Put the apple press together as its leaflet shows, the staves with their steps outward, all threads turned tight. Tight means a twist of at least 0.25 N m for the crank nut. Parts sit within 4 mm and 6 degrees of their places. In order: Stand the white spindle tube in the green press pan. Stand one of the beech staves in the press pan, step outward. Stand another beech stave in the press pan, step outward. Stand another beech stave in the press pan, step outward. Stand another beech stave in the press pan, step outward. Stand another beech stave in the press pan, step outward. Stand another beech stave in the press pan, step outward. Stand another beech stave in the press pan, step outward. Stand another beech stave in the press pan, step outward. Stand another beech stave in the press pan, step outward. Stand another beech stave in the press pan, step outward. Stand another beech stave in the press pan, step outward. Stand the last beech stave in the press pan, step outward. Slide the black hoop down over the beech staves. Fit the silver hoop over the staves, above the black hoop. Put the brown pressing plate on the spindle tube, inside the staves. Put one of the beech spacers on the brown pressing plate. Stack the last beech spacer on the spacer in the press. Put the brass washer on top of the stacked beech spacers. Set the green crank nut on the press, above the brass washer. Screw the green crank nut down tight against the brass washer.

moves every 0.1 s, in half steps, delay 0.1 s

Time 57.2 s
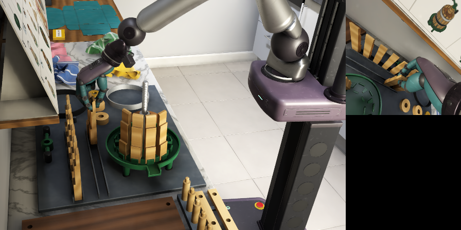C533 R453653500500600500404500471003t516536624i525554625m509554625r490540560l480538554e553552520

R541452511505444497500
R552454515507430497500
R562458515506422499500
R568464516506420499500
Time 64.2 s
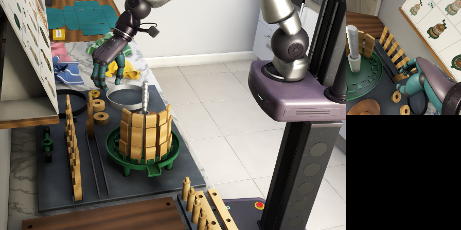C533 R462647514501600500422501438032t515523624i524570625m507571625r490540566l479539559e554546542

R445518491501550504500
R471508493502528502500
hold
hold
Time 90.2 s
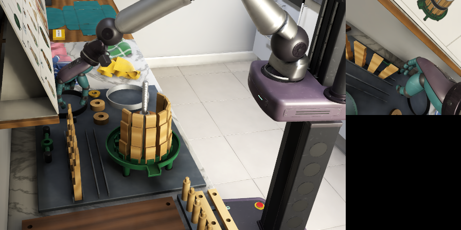C533 R436659505500600500404500473038t515520624i524573626m506573625r490540566l479539559e538563525

hold
R500498502
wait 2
R503498494t500505500i500494500m500496500
R505498485500498500500
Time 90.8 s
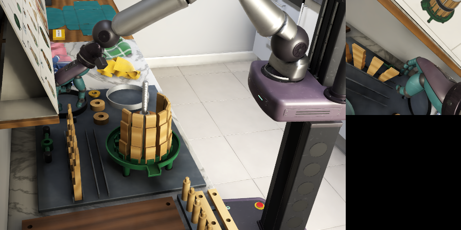C533 R435660504500600500404500473038t515520624i524573626m506573625r490540566l479539559e537564525

R509498469i500494500m500495500
R511498459500496500500t500504500i500494500m500495500
R513498460t500504500i500494500m500496500
R509498469t500504500i500494500m500495500
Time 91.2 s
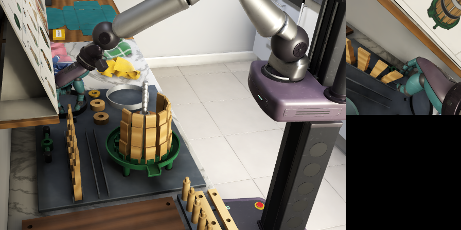C533 R436660499500600500404500471025t515526624i524565626m506567625r490540566l479539559e538564522

R507498483500498500500t500504500i500494500m500495500
Rt500504500i500494500m500495500
Rt500504500i500493499m500495500
Rt499504500i500493499m500495500
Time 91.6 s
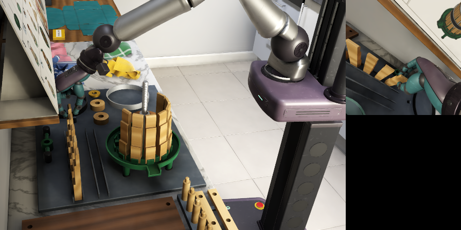C533 R437660496500600500405500470014t516530624i524558626m506561625r490540566l479539559e539564520

Rt499504500i499494500m500495500
Rt499500500i499500500m500495500
Rm500495500
Rt500502499i500499499m500497500
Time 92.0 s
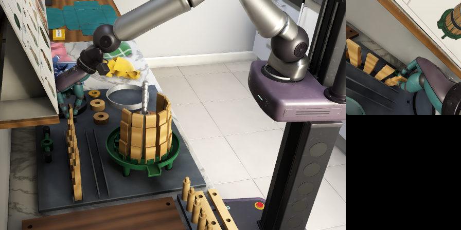C533 R437660495500600500405500470007t515532625i524554626m506555625r490540566l479539559e539564520

Rt502514496i499492498m500497498r500500499l500501499
Rt503524492i497486496m499493495r500500497l501501498
Rt504530488i496483494m499489493l501501497
Ri495484493m499488493r500500497
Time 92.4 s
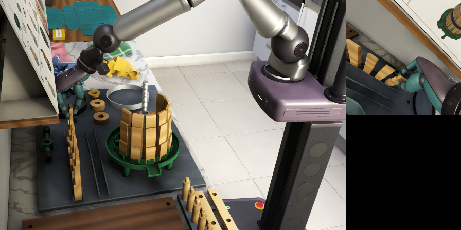C533 R437660495500600500405500470004t515534624i524552626m506554625r490540565l479539558e539564520

Rl501498497
Ri495487495
Ri503485494m499490494
Rt503528488
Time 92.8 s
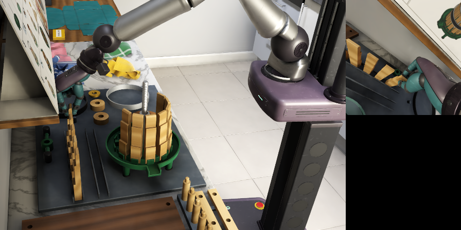C533 R437660495500600500405500470003t515535624i518553626m506552624r491540562l480538555e539564520

Rt501527488i498486494
Rt502528488m499489494
hold
hold
hold
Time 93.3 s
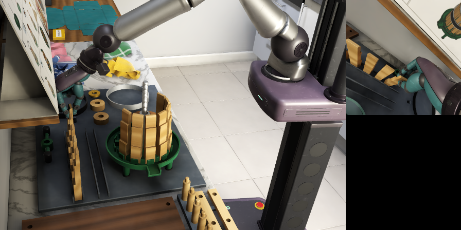C533 R437660495500600500405500470003t515535624i527552626m505553624r491540562l480538554e539564520

hold
R507488505497500504500
R515474507496500510500
R523456510495500517500
R531446509495502519500
R536450512498518512500
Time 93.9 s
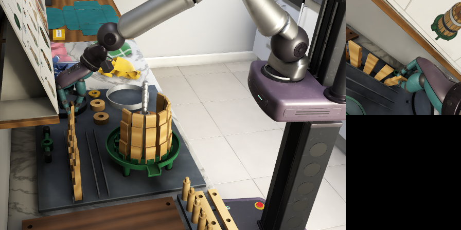C533 R439655496493600498405493470003t515535624i527552626m505554624r491540562l480538554e543558523

R540462513502536502500
R546470514503556494500
R552468517506570491500
R558464520506578489500e586540362
